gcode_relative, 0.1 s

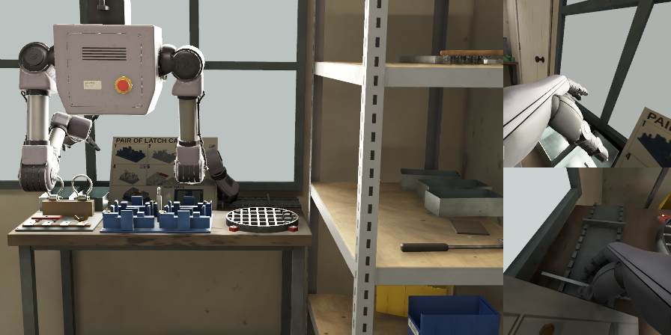R 542 -324 27, 57 29 -77, 1 -94 -35, 11, tips 15 33 125, 22 60 125, 5 59 125, -11 40 66, -27 38 59. L 450 199 256, 75 -25 -61, -46 -86 -22, 96, tips 15 12 123, 26 -105 124, 5 -106 125, -16 -106 122, -40 -102 103. Base. Camera -1845 -381 589, 98 -2 -18, -2 -100 1

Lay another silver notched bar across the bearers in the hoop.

T1 G91 G1 X0.0 Y0.0 Z0.0 A0.0 B0.0 C0.0 S1.0
T1 M100 (thumb) 0.0 1.5 0.0
T1 M100 (index) 0.0 -1.5 0.0
T1 M100 (middle) 0.0 -2.0 0.0
